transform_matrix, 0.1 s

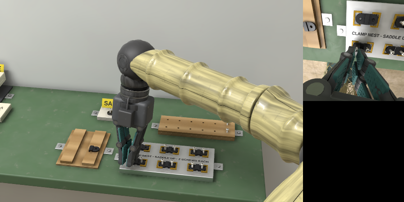R 738 29 851, -18 2 -98, 6 -100 -3, 7. Camera -6 -358 1533, 77 34 -54, 41 -91 0
matrix: 0.981 0.061 -0.185 0.738 0.065 -0.998 0.020 0.029 -0.183 -0.032 -0.983 0.851; gripper: 0.007

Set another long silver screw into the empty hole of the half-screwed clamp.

matrix: 0.981 0.060 -0.185 0.738 0.065 -0.998 0.020 0.030 -0.183 -0.032 -0.983 0.848; gripper: 0.006
